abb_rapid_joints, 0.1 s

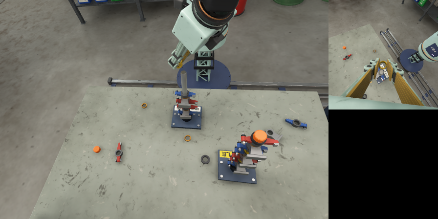R joints -3 33 102 -25 67 -36, 685 -99 395, -30 -40 -87, -80 60 0, 29. Torso joints 162. Camera 1156 -19 837, -51 -19 -84, -14 98 -14
MoveAbsJ [-2.6,33.3,101.8,-24.5,67.2,-36.3], vmax, fine, tool0;
g_MoveTo 29.1;
Set_torso [161.9];

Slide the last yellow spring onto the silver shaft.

MoveAbsJ [-4.5,33.4,101.8,-26.4,65.8,-38.9], vmax, fine, tool0;
g_MoveTo 0.0;
